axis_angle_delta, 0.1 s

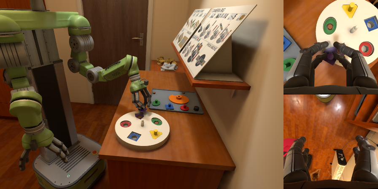R 417 -322 26, 0 0 -100, 70 71 0, 126, tips 18 -74 147, 18 74 147, -18 74 147, -18 -74 147. L 577 162 82, 48 -14 -87, -30 -95 -1, 12, tips 18 14 147, 18 -14 146, -18 -15 147, -18 15 147. Base. Camera 946 -510 551, -44 77 -46, 86 51 3

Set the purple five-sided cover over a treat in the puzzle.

right position: 0.0 0.0 0.0; rotation: 0.91 -0.42 -0.02 0.1
left position: 0.4 -3.1 -0.4; rotation: -0.79 -0.14 -0.60 0.8; gripper: 1.2; thumb: 0.0 0.1 0.0; index: 0.0 0.0 0.0; middle: 0.0 0.3 -0.1; ring: 0.0 -0.3 -0.1
base: 0.0 0.0 0.0
